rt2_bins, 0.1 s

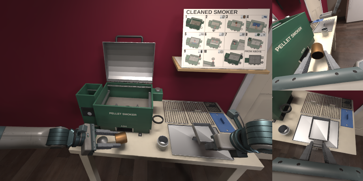R 548 -216 111, 45 10 -89, 21 -98 -1, 39. L 505 226 65, 54 -66 -52, -82 -55 -16, 55. Base. Head 15 32. Camera 141 23 612, 82 22 -53, 26 -97 0

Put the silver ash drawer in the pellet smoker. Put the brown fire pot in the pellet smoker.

0 123 144 127 128 127 129 196 130 128 146 128 128 128 164 128 128 128 128 128
